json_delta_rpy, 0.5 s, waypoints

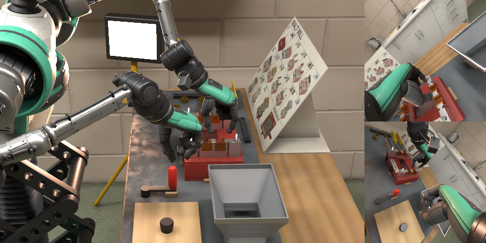R 415 -270 203, 0 0 -100, 82 57 0, 18, tips 15 31 124, 23 63 125, 6 64 125, -10 40 66, -21 39 60. L 528 -74 152, 3 0 -100, -100 6 -3, 19, tips 15 -23 124, 15 -69 125, 6 -44 74, -10 -40 66, -21 -40 59. Base. Camera 385 -1299 858, 3 87 -49, 100 -4 0

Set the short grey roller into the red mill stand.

{"right": {"position": {"x": -0.9, "y": 0.1, "z": 0.4}, "thumb": {"thumb_x": 0.0, "thumb_y": 0.6, "thumb_z": 0.0}, "middle": {"middle_x": 0.6, "middle_y": 0.4, "middle_z": 0.1}, "ring": {"ring_x": 0.0, "ring_y": 0.0, "ring_z": 0.1}, "little": {"little_x": -0.5, "little_y": -0.1, "little_z": 0.3}}, "left": {"position": {"x": -0.1, "y": 0.3, "z": 14.8}, "rotation": {"roll": 0.1, "pitch": 0.1, "yaw": 0.0}, "grip": 0.17, "thumb": {"thumb_x": -0.1, "thumb_y": -1.1, "thumb_z": 0.3}, "index": {"index_x": -0.1, "index_y": -0.1, "index_z": 0.0}, "middle": {"middle_x": 0.0, "middle_y": -0.1, "middle_z": 0.2}, "ring": {"ring_x": 0.0, "ring_y": -0.1, "ring_z": 0.2}, "little": {"little_x": 0.4, "little_y": 0.1, "little_z": 0.3}}, "base": {"forward": 0.3, "left": -0.1, "turn_left": 0.0}}
